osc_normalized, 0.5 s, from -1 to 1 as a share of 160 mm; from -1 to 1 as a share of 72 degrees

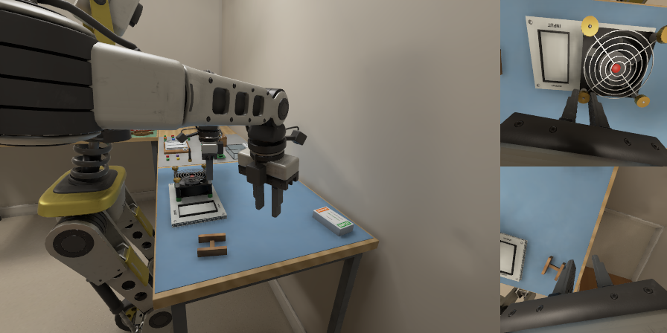R 372 -348 152, 13 8 -99, 52 -85 0, 31. L 303 -24 96, 0 0 -100, 13 99 0, 19. Base. Camera 190 -723 399, 32 88 -36, 94 -33 5

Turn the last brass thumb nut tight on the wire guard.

[0.000, 0.000, 0.000, 0.000, 0.000, 0.000, 0.43, 0.000, 0.002, -0.001, 0.000, 0.000, -0.831, 0.99, 0.000, 0.000, 0.000]
